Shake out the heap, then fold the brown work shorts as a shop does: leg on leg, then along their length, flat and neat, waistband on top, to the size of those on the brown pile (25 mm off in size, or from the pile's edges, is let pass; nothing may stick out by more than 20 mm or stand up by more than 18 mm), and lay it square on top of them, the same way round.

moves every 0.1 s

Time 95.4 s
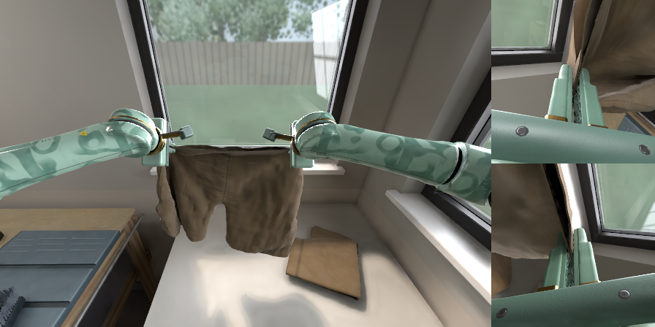C530 R531568385500553585500415553004e593542298 L445568385500553585500585447005e389544289 E500530

R485517549512500500500 L484515550512500500500
R485517550512500499500 L483516551512500500500
R485517549512500500500 L484515550512500500500e519516512
R485517549512500500500 L484515549513500500500e523515513
R486518543511499500500 L485515544512500500500
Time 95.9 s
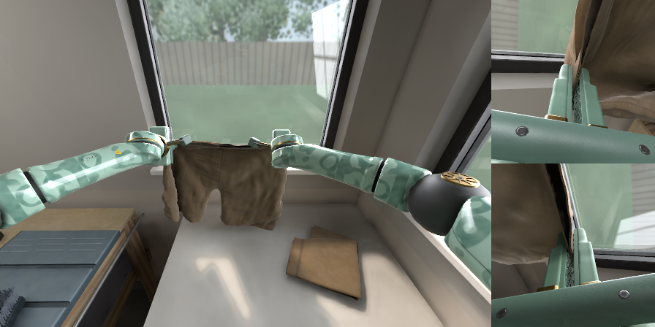C530 R522577411500536593501407536004e573551304 L437577411500535594500594465005e399553295 E500530

R491525517 L490525518506500500500
R497534490500500500500 L496534491500500501500
R501538475496500500500 L500537476497499500500
R502537471496500500500e517514495 L501537472496499500500
R501537468495500500500e518514494 L500537468495500500500
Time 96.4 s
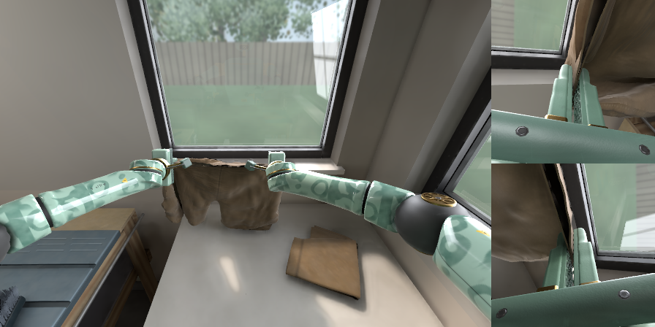C530 R521595405500537593500407537004e571560304 L436595405500537593500593463005e398562293 E500530

R500535464494500500500 L499536464494500500500
R500534460494500500500 L499534460494500500500
R500533458494500500500 L500533459494500500500
R501533458493501500500 L500532459493500500500
R500533459493501500500e512514492 L500533459493500500500
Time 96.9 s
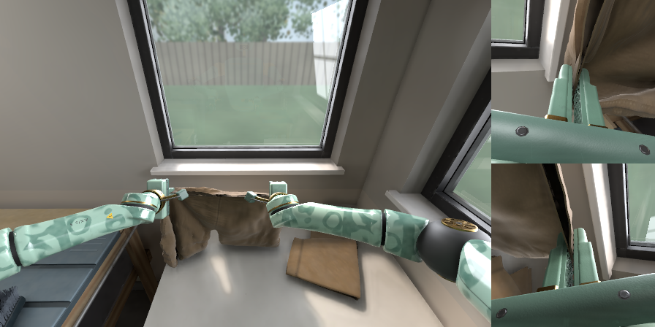C530 R521613384500548588501412548004e581570299 L436613385500548588500588452005e388570284 E500530

R500533460494500500500 L500534459493500500500e486508483
R500534460494500499500 L500535459494500500500e488508484
R500534459493500499500 L500534460494500500500
R500531461493500500500 L500532462494500500500
R500519475 L500519476
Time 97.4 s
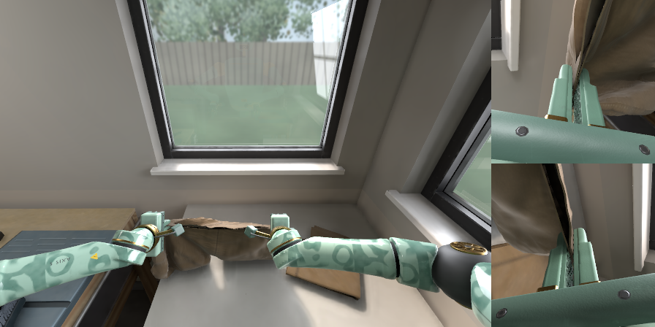C530 R521630364500557582500418557004e586578294 L435630364500556583500583444005e382574275 E500530

L500507490498500500500
L500501499
hold
hold
hold
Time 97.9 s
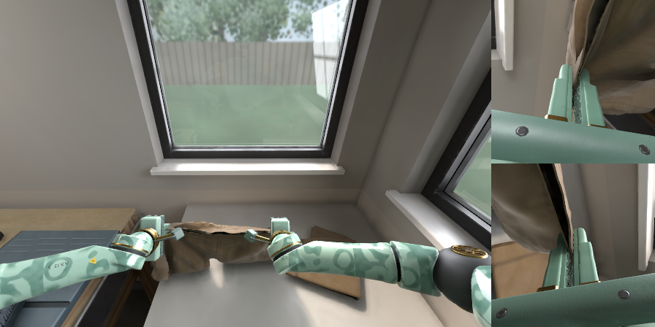C530 R521631363500557582500418557004e587579293 L436631363500557582500582443005e382575274 E500530

hold
E500505
E500524
E500551
E500569
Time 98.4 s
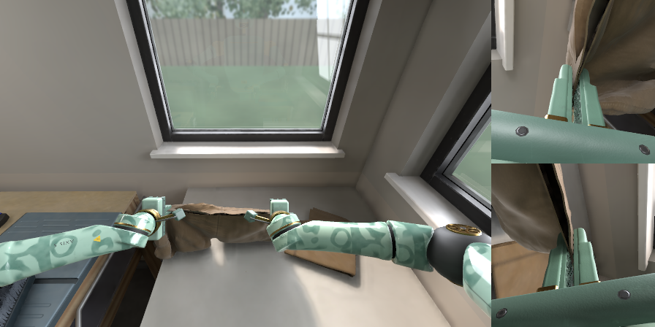C537 R521628364500557582500418557004e586576294 L436628364500557582500582443005e382572275 E500537

E500567
hold
hold
hold
hold
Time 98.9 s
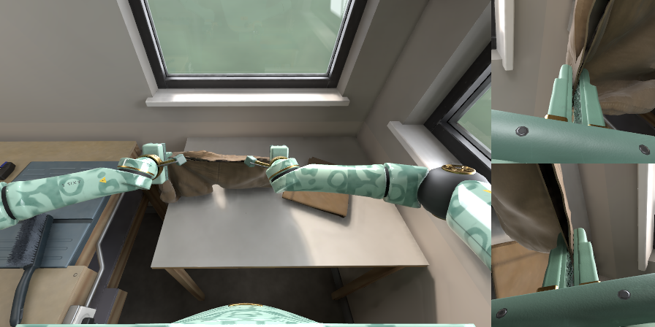C548 R521623366500557582500418557004e586572296 L436623366500557582500582443005e382568277 E500548

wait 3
B498500500
B488500500
B473500500
B458500501
R500496492 B448500501
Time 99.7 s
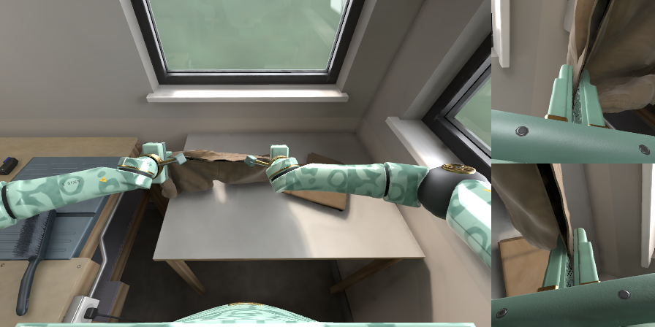C548 R521624366500558582500418558004e586572294 L436624366500558582500582442005e382567275 E500548

B445500501
B450500500
B461500500
B477500500
hold
